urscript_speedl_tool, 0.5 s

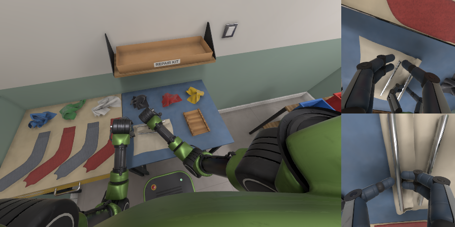R -141 806 409, 0 100 -1, 22 -1 -98, 12, tips 0 -15 129, 12 14 131, -12 14 131. L -255 741 311, 0 100 0, -43 0 90, 14, tips 0 16 145, 12 -15 146, -12 -15 147. Base. Camera 1604, 0 85 53, 100 0 0

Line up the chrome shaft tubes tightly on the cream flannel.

speedl(in_tool([-0.001, 0.016, -0.036, 0.00, 0.00, 0.04]), a=5) # right
rq_move(219) # right
set_thumb([0.000, -0.007, 0.000]) # right
set_index([0.000, 0.007, 0.000]) # right
set_middle([0.000, 0.007, 0.000]) # right
speedl(in_tool([0.000, 0.000, 0.000, 0.00, 0.00, 0.00]), a=5) # left
rq_move(226) # left
set_thumb([0.000, 0.000, 0.000]) # left
set_index([0.000, 0.000, 0.000]) # left
set_middle([0.000, 0.000, 0.000]) # left
set_base([0.000, 0.000, 0.000])
